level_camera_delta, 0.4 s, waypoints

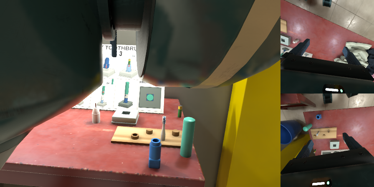R -5 34 465, 0 100 0, -100 0 -7, 98. L -394 7 474, 0 100 0, -100 0 -6, 110. Base. Camera 301, 1 28 96, 100 -3 0

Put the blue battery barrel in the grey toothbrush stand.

R547644448499493500472 L500500500 B500500500
